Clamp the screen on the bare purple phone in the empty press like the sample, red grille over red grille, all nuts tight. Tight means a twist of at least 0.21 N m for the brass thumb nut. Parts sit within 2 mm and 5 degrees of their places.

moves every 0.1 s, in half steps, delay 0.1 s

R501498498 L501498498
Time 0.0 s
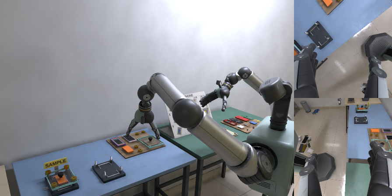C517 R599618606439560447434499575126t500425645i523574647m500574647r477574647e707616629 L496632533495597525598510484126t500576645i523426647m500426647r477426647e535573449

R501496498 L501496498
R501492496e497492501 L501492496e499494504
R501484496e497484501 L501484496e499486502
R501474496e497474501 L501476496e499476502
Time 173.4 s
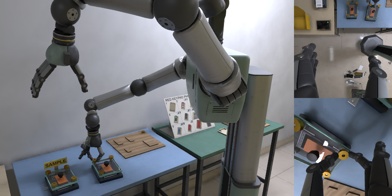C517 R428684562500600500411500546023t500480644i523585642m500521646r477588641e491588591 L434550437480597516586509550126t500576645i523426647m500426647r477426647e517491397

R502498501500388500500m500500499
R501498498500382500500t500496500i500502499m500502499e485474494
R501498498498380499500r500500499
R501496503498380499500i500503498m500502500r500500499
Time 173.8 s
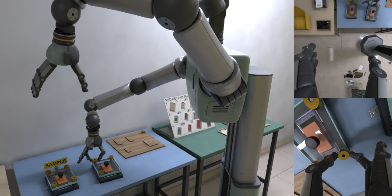C517 R428685562500600500402500480027t500478644i523586642m500522646r477585642e489585592 L434550437480597516586510550126t500576645i523426647m500426647r477426647e517491397

R502498501500380500500t500498501i500507495m500501501r500511493
R502498501500378500500t500500501i500516488r500520485
R502498501500378500500t500504501m500497501
R502498501500380500500m500496500
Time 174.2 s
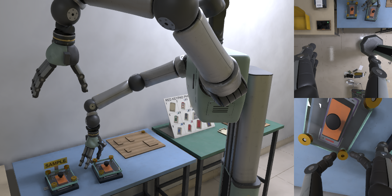C517 R428685562500600500454500411032t500475645i523591639m500524646r477589640e487580592 L434550437480597516586510550126t500576645i523426647m500426647r477426647e517491397

R502498501500380500500t500505500m500495500e483472487
R500496500500398500500t500501500m500499500
R502496501500480500500t500504498i500501499m500495498r500503498
R504498500500570500500t500507498i500498502m500491497r500499500
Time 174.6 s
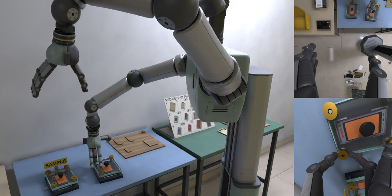C517 R428684562499600500537500407025t500478645i523601631m500521647r477599632e485575592 L434550437480597516586510550126t500576645i523426647m500426647r477426647e517491397

R504500500500612500500t500509497i500494505m500488496r500495504
R504500501500618500500i500493506m500490497r500494505
R504498500500622500500t500509497i500493506m500489497r500494505
R504498500500620500500i500494504r500493505
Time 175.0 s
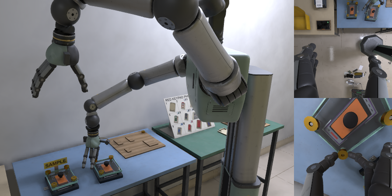C517 R428684562500600500471500404021t500479645i523596635m500519646r477597634e487579592 L434550437480597516586510550126t500576645i523426647m500426647r477426647e517491397

R504498500501618503500i500496503
R503498499501620503500i500496502r500495503
R503498497500620500500i500496503r500495503e503516486
R503500497500620500500t500507498i500498501m500491497
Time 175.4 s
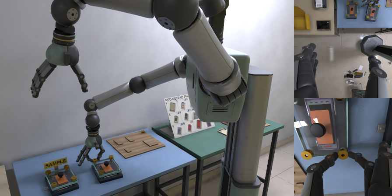C517 R428684562500600500407500462021t500480645i523590639m500519646r477590639e489584592 L434550437480597516586510550126t500576645i523426647m500426647r477426647e517491397

R503498497500620500500t500502499i500502499m500497499r500501500
R503498499499604502500t500499500m500501500r500503498
R503498499499522502500
R503498499500432500500t500499500m500501500r500501499
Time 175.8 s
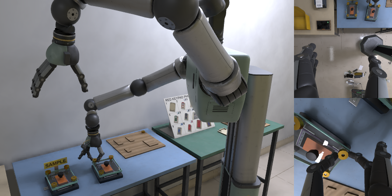C517 R428685562500600500411501545023t500479645i523588641m500520646r477590640e491588591 L434550437480597516586510550126t500576645i523426647m500426647r477426647e517491397

R502498501500388500500t500499500r500504497
R502498501500378500500t500496500m500502500r500506496e484474496
R502498501500380500500t500496500m500503500
R502496501500382500500t500496500m500502500r500504497
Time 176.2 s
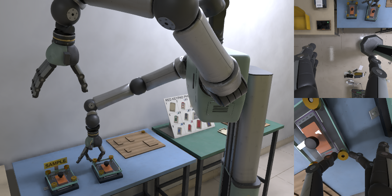C517 R428685562500600500402500479027t500477645i523590640m500521646r477587641e489585592 L434550437480597516586510550126t500576645i523426647m500426647r477426647e517491397

R504498501500378500500t500498500i500505496r500507495
R503498503500380500500t500502500i500513490m500499500r500513489
R502498501501382498500t500505500m500496500
R502498501501380498500e482474485
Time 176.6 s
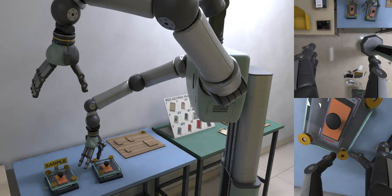C517 R428685562500600500454500411031t500474645i523592638m500523646r477593637e487580592 L434550437480597516586510550126t500576645i523426647m500426647r477426647e517491397

R502496501498382499500t500505500m500496500
R502496501498388499500t500502499m500498499r500505496
R503498499500430500500t500504498i500500499m500493497r500503498
R503498499500476500500t500507497i500496503m500488496r500499501
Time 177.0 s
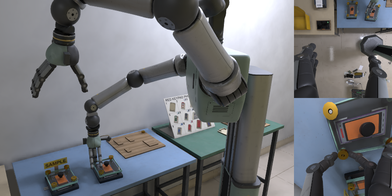C517 R428685562500600500539500408024t500478645i523601631m500520647r477598633e485575592 L434550437480597516586510550126t500576645i523426647m500426647r477426647e517491397

Ri500493505r500494505
Rt500508498i500494505m500489497r500493505
R502496501500508500500i500496503r500492506
R502498501500550500500
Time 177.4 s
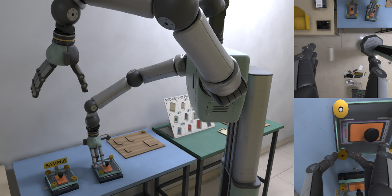C517 R428685562500600500549500413022t500479644i523591639m500518646r477595636e485575591 L434550437480597516586510550126t500576645i523426647m500426647r477426647e517491397

R502498501501594503500i500499501r500493504
R504498500501616503500m500489496r500495503
R504498500500622500500
R502498501500620500500i500499500r500495503e504518489
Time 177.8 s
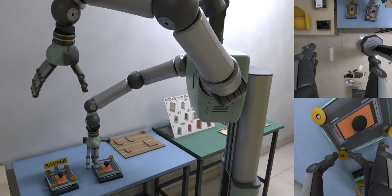C517 R428685562499600500493500400021t500479645i523589640m500518646r477587641e486578592 L434550437480597516586510550126t500576645i523426647m500426647r477426647e517491397

R504498500500620500500
R504498500501620503500
R504498500502620501500
R503498499500622500500
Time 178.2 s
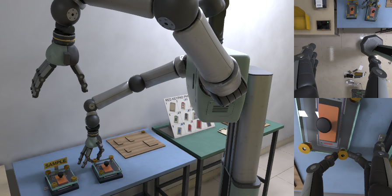C517 R428685562500600500418500442021t500479645i523584643m500518646r477583643e488583592 L434550437480597516586509550126t500576645i523426647m500426647r477426647e517491397

R503498499499620502500t500506498i500504498m500492497
R504498500501620503500t500502499i500502499m500497499
R504498500500604500500t500499500i500501500m500501500
R503498499500522500500e495496492
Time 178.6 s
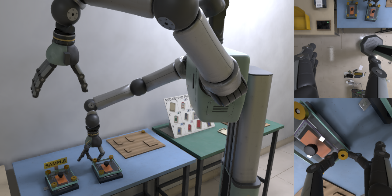C517 R428685562500600500404500528022t500479645i523586642m500519646r477582644e491588591 L434550437480597516586510550126t500576645i523426647m500426647r477426647e517491397

R503498499500430500500t500499500
R502496501500388500500t500498500i500499501m500500499
R504496501500380500500t500496500i500502499m500502500r500504498
R503498503500382500500t500496500i500503498m500503500
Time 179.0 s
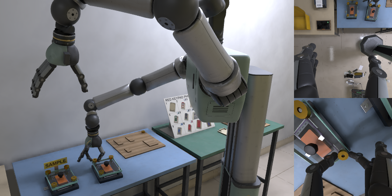C517 R428685562500600500400500502026t500478645i523585643m500521646r477582644e490586591 L434550437480597516586510550126t500576645i523426647m500426647r477426647e517491397

R504498501498380499500
R502498501498380499500i500507495r500508494
R502496501500380500500t500502500i500517487m500499501r500516487e485472494
R503496499500380500500t500505500m500496501
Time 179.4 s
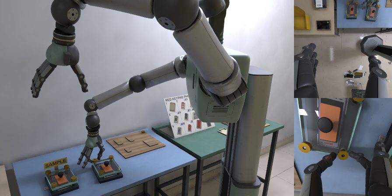C517 R428685562500600500435500424032t500474645i523585642m500523646r477587641e488582592 L434550437480597516586510550126t500576645i523426647m500426647r477426647e517491397

R504498501501380498500i500514489
R504498501501380498500t500505500m500495500
R502496501500396500500t500502500m500496499r500501499
R503498499500478500500t500504498i500500499m500492497r500499501
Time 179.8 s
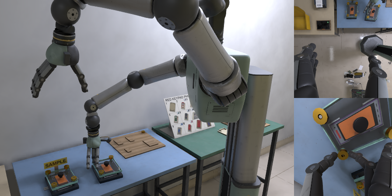C517 R428685562500600501519500402025t500478645i523600631m500520647r477602629e486576592 L434550437480597516586510550126t500576645i523426647m500426647r477426647e517491397

R504498500500570500500t500507497i500496504m500488495r500497503
R504498501500612500500i500492506r500494505
R504498501499622502500t500509497i500493506m500488496r500494505
R504498501499620502500i500494505r500494505e506518496
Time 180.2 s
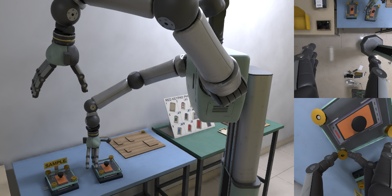C517 R428685562500600500493500400022t500479644i523597634m500518646r477600631e486578592 L434550437480597516586509550126t500576645i523426647m500426647r477426647e517491397

R504498501500620500500i500493504r500493505
R504498500502620501500t500508498r500493504
R504498500502620501500i500498501r500493504
R504498500500620500500r500493504
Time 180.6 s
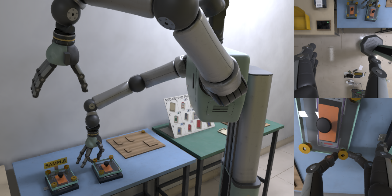C517 R428685562500600500418500443021t500480644i523586642m500518646r477591637e488583592 L434550437480597516586510550126t500576645i523426647m500426647r477426647e517491397

R504498500499622502500t500506498i500504498m500491497r500496502
R504498500501618503500t500502499i500502499m500497499r500501500
R504498500502602501500t500499500i500501500m500500499r500504498
R504498500500522500500m500500499
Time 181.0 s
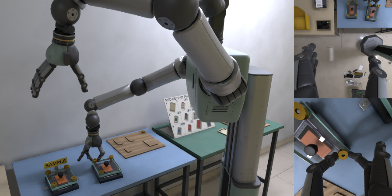C517 R428685562500600500404500528022t500480644i523586642m500519646r477586640e491588591 L434550437480597516586510550126t500576645i523426647m500426647r477426647e517491397

R503498499500432500500t500498500m500500499e489482496
R502496501500388500500i500499501m500499500
R502496501498382499500t500496500i500502499m500502500r500503498
R504498501498380499500t500496500m500503500
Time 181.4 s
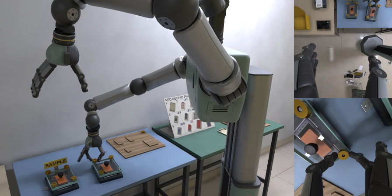C517 R428685562500600501400500502026t500478645i523585642m500522646r477590638e490586592 L434550437480597516586510550126t500576645i523426647m500426647r477426647e517491397

R502498501500380500500t500497500i500503498
R502498501500380500500i500508495r500505497
R502496501501380498500t500501500i500515488m500499500r500511492
R502498501501380498500t500504500i500515488m500496500e486474491
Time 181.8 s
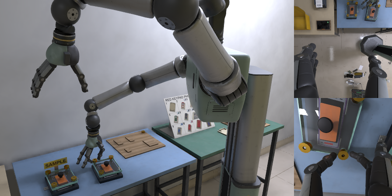C517 R428685562500600500435500424032t500475645i523587641m500524646r477593636e488582592 L434550437480597516586510550126t500576645i523426647m500426647r477426647e517491397

R503498499498380499500r500506495
R502496501498380499500t500504500m500496500
R502496501500390500500t500499500m500496500
R502498501500432500500t500502499m500497499
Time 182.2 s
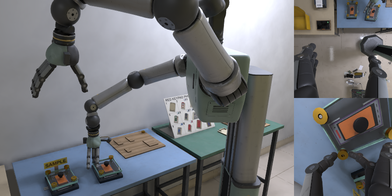C517 R428685562500600500520500402026t500477645i523598633m500521646r477602629e486577592 L434550437480597516586510550126t500576645i523426647m500426647r477426647e517491397

R504498500500476500500t500505499i500502499m500492498r500497502
R504498501500496500500t500509498i500498502m500488496r500493506
Ri500494504
R504498501500508500500t500509497i500494505m500489496r500494505
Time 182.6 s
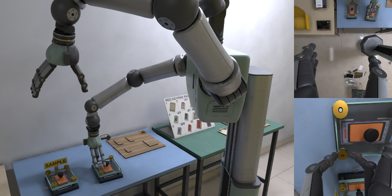C517 R428685562500600500549500413022t500479644i523599633m500519646r477600631e485575592 L434550437480597516586510550126t500576645i523426647m500426647r477426647e517491397

R504498500500550500500i500494505m500488496r500494505
R503498499500594500500i500493504r500493505
R504498500500614500500t500508498i500495503r500493505e505520491
R504498500502618501500i500496503r500496503
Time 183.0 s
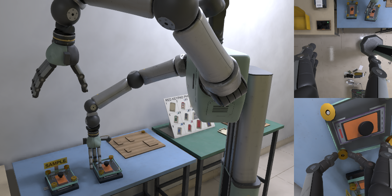C517 R428685562500600500515500401021t500479644i523591638m500518646r477593637e486577592 L434550437480597516586510550126t500576645i523426647m500426647r477426647e517491397

R504498500501620503500i500493504r500496502
R504498500499620502500i500495503r500499501
R504498501500620500500i500499501
R504498500500620500500i500499500r500498501
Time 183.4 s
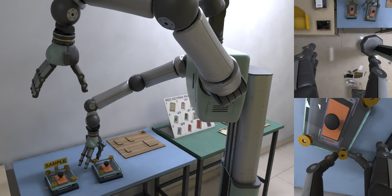C517 R428685562500600500433500426021t500480645i523584643m500519646r477587641e488582592 L434550437480597516586510550126t500576645i523426647m500426647r477426647e517491397

R504500500502620501500i500499500r500499501
R504500500502620501500t500505498i500501500m500491497r500500499e506516490
R504498500499620502500t500502499m500497499r500502499
R504498500499602502500t500499500i500502499m500499500
